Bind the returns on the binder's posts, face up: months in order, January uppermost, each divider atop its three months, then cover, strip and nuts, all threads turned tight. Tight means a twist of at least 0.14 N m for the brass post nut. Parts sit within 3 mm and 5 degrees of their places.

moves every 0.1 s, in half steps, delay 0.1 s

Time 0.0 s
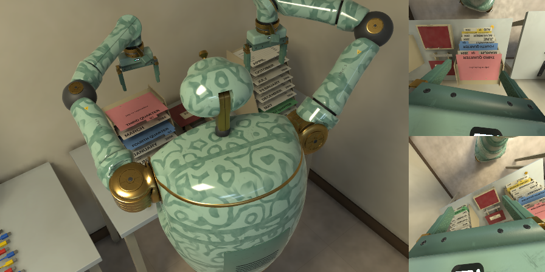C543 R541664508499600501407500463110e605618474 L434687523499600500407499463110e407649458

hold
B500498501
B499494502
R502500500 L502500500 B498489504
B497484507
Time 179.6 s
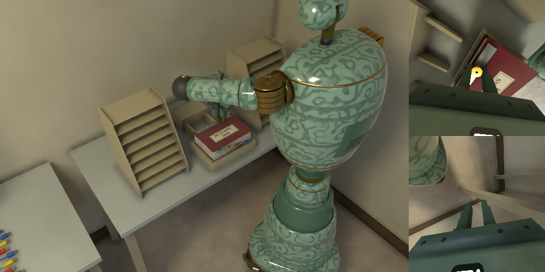C543 R635862591469585543450447569022e667749592 L504782581501600501575500434023e473693525

L493498495498612502500
L493498495498612502500
L493498497500612502500
L493498497500612500500
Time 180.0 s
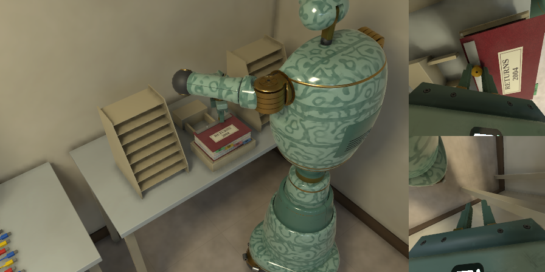C543 R635862591469585543450447569022e667749592 L504782581500600500504500400023e473688528

L493498497500612502500
L494498499500612502500
L494498499500612502500
L494498499500612502500
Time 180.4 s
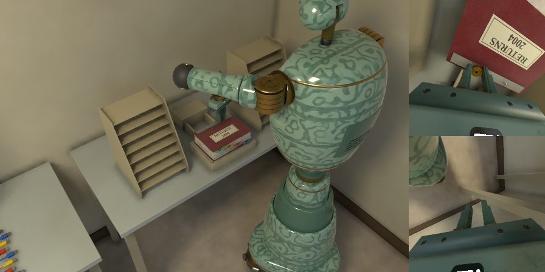C543 R635862591469585543450447569022e667749592 L504782581501600500430501429023e474684530

L494498499500606502500
L494498499500568502500
hold
hold
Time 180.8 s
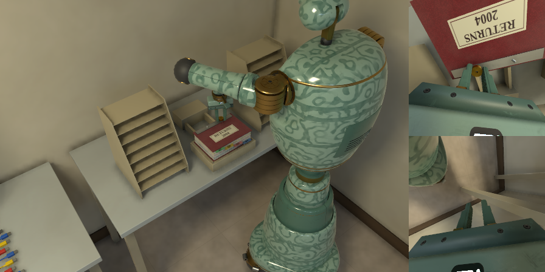C543 R635862591469585543450447569022e667749592 L504782581501600500400501490023e476681533

hold
L500500500500500500500
hold
hold
hold
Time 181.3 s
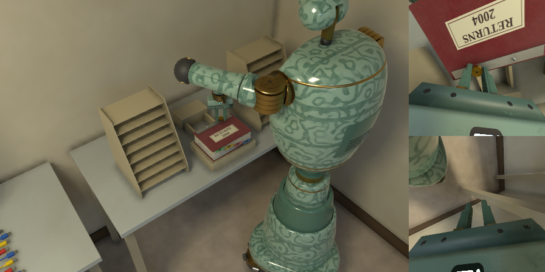C543 R635862591469585543450447569022e667749592 L504782581501600500400501493023e476681533

L500500500500500500500
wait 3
L498498500500454502511
L496498499500408502500
L498498498500388500500
L500500498500388500500
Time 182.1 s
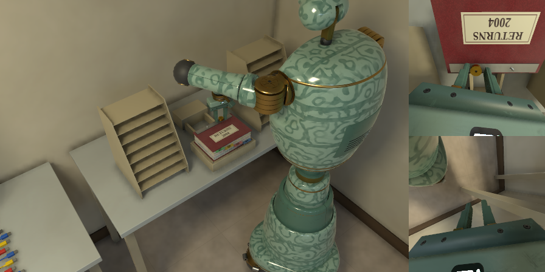C543 R635862591469585543450447569022e667749592 L503782581500600500412500452034e475682532

L500500500500388500500
L500500502500386500500
L500500500500386500500
L500498500500388500500
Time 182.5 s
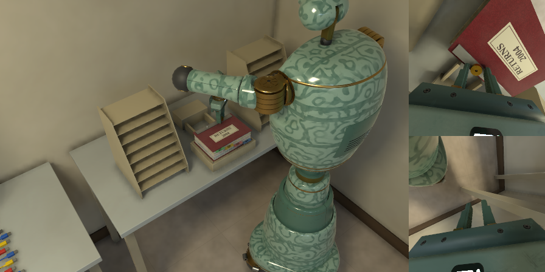C543 R635862591469585543450447569022e667749592 L503782581500600500475500403034e474686529

L500498498500388500500
L502500500500388500500
L500500500500388502500
L500500500498388502500
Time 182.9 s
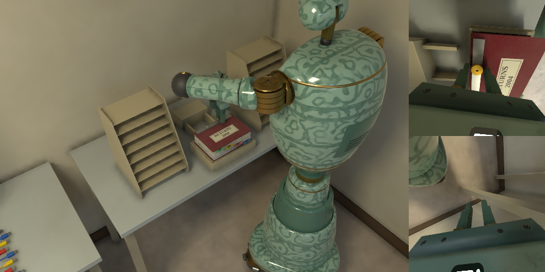C543 R635862591469585543450447569022e667749592 L503782581500600500544500410034e473691526

L502500500500386500500
L502500500500388500500
L500500498500388500500
L500500500500388500500
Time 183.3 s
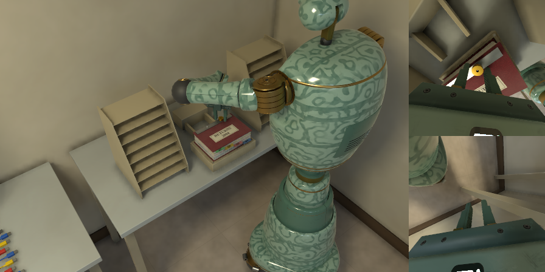C543 R635862591469585543450447569022e667749592 L503782581500600500598500481034e473696523

L500500500500388500500
L500498500498388500500
L500498500498388502500
L500500500500386502500
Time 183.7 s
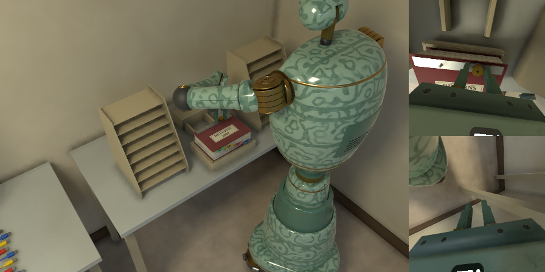C543 R635862591469585543450447569022e667749592 L503782581500600500581500558034e473702520

L502500498500386500500
L500500498500388500500
L500500500498388500500
L502500500498388500500
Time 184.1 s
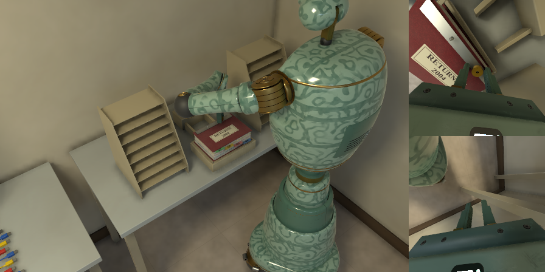C543 R635862591469585543450447569022e667749592 L503782581500600500513500599034e474708517

L502500500500388500500
L502500500500388500500
L500500500498388500500e509522492
L500500500498396500500
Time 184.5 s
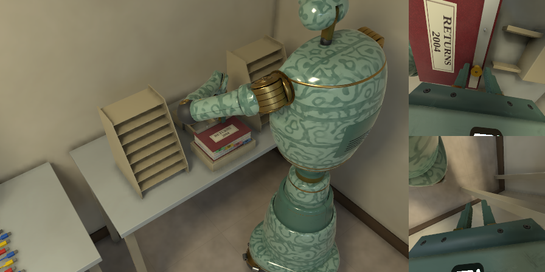C543 R635862591469585543450447569022e667749592 L503782581500600500444500583034e476714515

L500500500500434500500
L502500498500474500500
hold
hold
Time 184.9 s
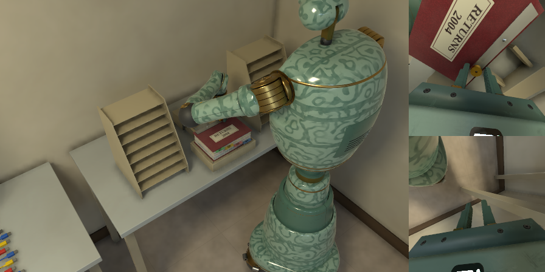C543 R635862591469585543450447569022e667749592 L503782581500600500411500546034e477717514

L500500500500544500479
L500500500500586500500
L498498500502604500500
L500498500502604500500
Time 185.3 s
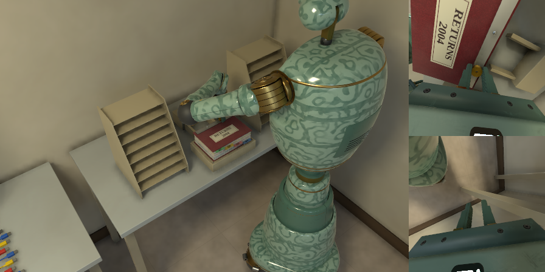C543 R635862591469585543450447569022e667749592 L503782581500600500429500570023e476715515

L500498500502604500500
L500498500500604500500
L500498498500604502500
L500498498502606502500
